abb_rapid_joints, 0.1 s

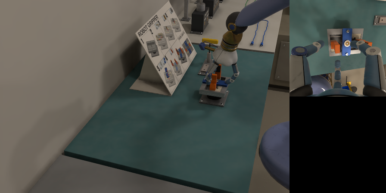R joints -18 4 -39 126 -4 35 102, 425 -159 123, 23 -18 -96, -51 -86 4, 74, tips 0 -47 147, 39 23 147, -37 21 147. Torso joints 526. Camera 235 1071 817, 32 -78 -54, -94 -35 -4
MoveAbsJ [-17.5,4.0,-39.2,126.1,-3.8,34.7,102.3], vmax, fine, tool0;
g_MoveTo 73.8;
Set_thumb [0.0,-47.5,146.9];
Set_index [38.7,22.5,147.1];
Set_middle [-36.8,21.1,146.9];
Set_torso [525.8];

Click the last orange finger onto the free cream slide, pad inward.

g_MoveTo 90.5;
Set_thumb [0.0,-53.5,146.9];
Set_index [46.3,26.7,146.5];
Set_middle [-45.7,26.1,146.9];
